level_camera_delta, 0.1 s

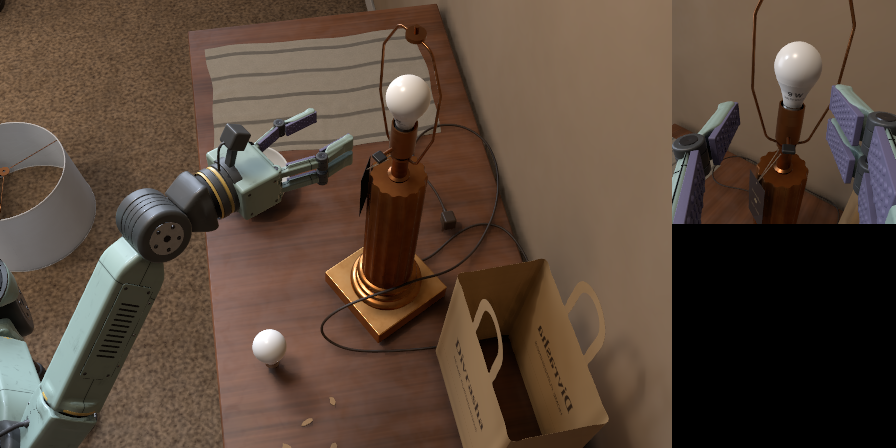R -15 782 620, 79 9 60, 61 -11 -79, 66. Camera 1338, 0 85 53, 100 0 0

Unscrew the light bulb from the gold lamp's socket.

R513489501515504499500
